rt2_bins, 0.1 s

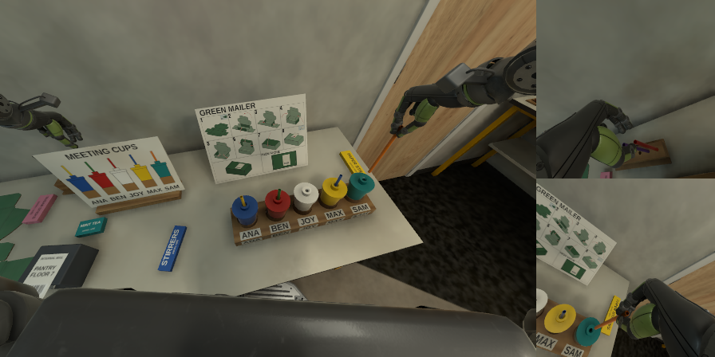R 464 -296 352, 2 1 -100, 98 21 2, 0, tips 16 38 124, 24 50 125, 6 54 125, -10 42 59, -21 40 54. L 512 672 225, 0 0 -100, -87 -49 0, 24, tips 15 -27 124, 24 -66 126, 6 -66 125, -10 -40 66, -21 -39 59. Base. Head 3 54. Camera 96 5 634, 59 3 -81, 5 -100 0

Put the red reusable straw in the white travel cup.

0 128 128 128 128 128 128 255 128 128 128 128 128 128 128 128 128 128 128 128 128 128 128 128 128 127 127 127 129 191 128 128 128 128 128 128 128 128 128 128 128 128 128 128 128 128 128 128 128 128
